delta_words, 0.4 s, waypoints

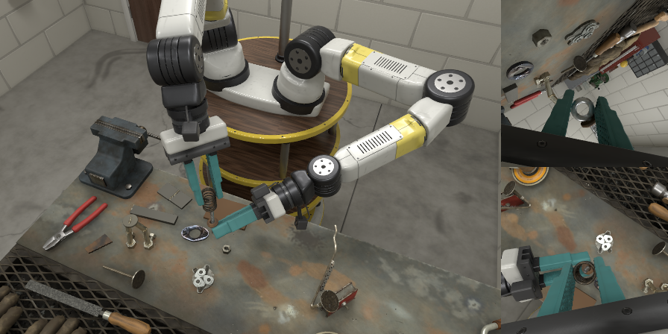R -80 600 449, 14 94 -31, -91 0 -42, 28. L -67 724 447, -89 24 -38, 10 -71 -70, 30. Camera 1722, 0 76 65, 100 0 0

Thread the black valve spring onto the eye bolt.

R right 2 down 4 tipaway 0 close 28 L up 1 near 1 close 30
